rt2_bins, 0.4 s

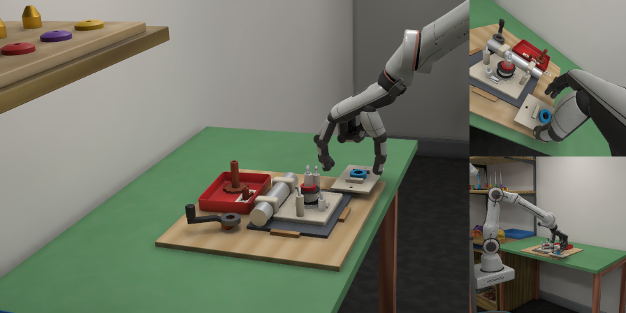R 557 -163 69, 0 1 -100, 99 11 0, 93, tips 21 10 177, 33 123 178, 9 124 178, -14 57 94, -30 55 85. Base. Camera -66 1254 659, 52 -78 -34, -84 -53 -6

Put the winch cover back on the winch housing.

0 126 117 124 127 127 135 81 128 128 128 128 128 128 128 128 128 128 128 128 128 128 128 128 128 128
